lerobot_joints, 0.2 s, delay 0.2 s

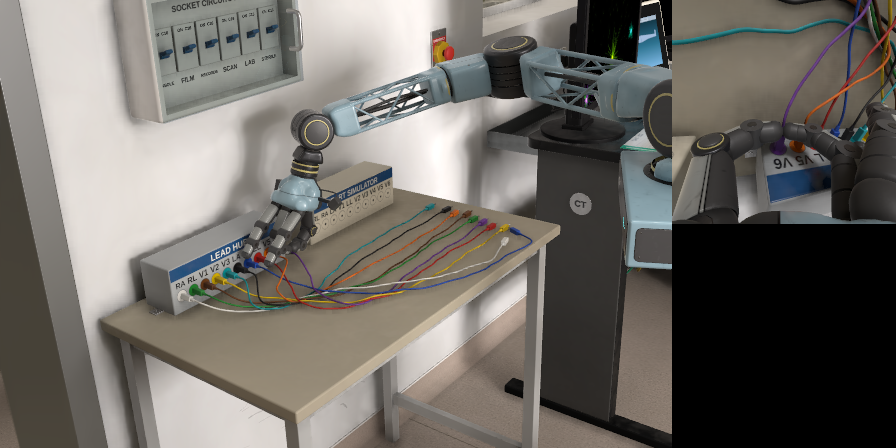R joints 52 89 79 85 -82 62 -41, 855 -98 36, 20 23 -95, 28 92 28, 0, tips 0 -14 157, 30 111 168, 0 8 160, -30 111 168. Torso joints 570. Base. Camera 261 1490 799, 27 -88 -38, -96 -27 -6
{"j1.pos": 52.4, "j2.pos": 89.3, "j3.pos": 78.6, "j4.pos": 85.3, "j5.pos": -82.4, "j6.pos": 61.8, "j7.pos": -41.4, "grip.pos": 0, "thumb_x.pos": 0.0, "thumb_y.pos": -13.6, "thumb_z.pos": 157.5, "index_x.pos": 30.3, "index_y.pos": 111.0, "index_z.pos": 167.6, "middle_x.pos": 0.0, "middle_y.pos": 8.3, "middle_z.pos": 159.6, "ring_x.pos": -30.3, "ring_y.pos": 110.7, "ring_z.pos": 167.8, "t1.pos": 570.2, "forward.pos": 0.0, "left.pos": 0.0, "turn_left.pos": 0.0}

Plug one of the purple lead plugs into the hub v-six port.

{"j1.pos": 52.8, "j2.pos": 89.1, "j3.pos": 78.5, "j4.pos": 86.3, "j5.pos": -83.0, "j6.pos": 61.2, "j7.pos": -41.0, "grip.pos": 0, "thumb_x.pos": 0.0, "thumb_y.pos": -10.6, "thumb_z.pos": 156.4, "index_x.pos": 30.3, "index_y.pos": 111.4, "index_z.pos": 166.9, "middle_x.pos": 0.0, "middle_y.pos": 4.2, "middle_z.pos": 157.5, "ring_x.pos": -30.3, "ring_y.pos": 111.3, "ring_z.pos": 167.0, "t1.pos": 570.8, "forward.pos": 0.7, "left.pos": 0.0, "turn_left.pos": 0.0}
